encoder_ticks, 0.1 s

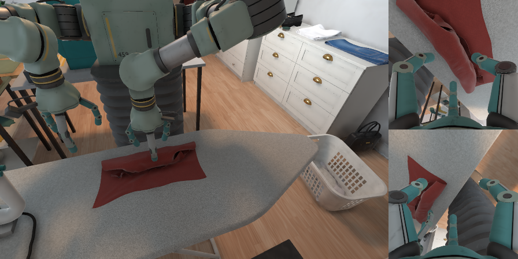R joints 108 39 -103 128 -109 96 46, 379 -152 1021, -1 0 -100, -98 -20 0, 109, tips 0 -63 147, 54 32 147, -54 31 147. L joints 109 17 -118 121 -105 73 89, 382 47 951, 0 0 -100, 98 20 0, 81, tips 0 48 146, 42 -25 147, -42 -24 147. Torso joints 391. Base. Camera 822 126 1394, -75 9 -66, 10 99 1
3275,2491,875,3505,806,3143,2568,109,0,-63,147,54,32,147,-54,31,147,3287,2237,706,3420,854,2881,3065,81,0,48,146,42,-25,147,-42,-24,147,391,0,0,2048

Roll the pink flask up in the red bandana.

3275,2492,875,3506,806,3143,2568,110,0,-62,147,54,32,147,-54,31,147,3288,2236,705,3422,850,2881,3068,80,0,48,147,42,-25,146,-42,-24,147,391,0,0,2048
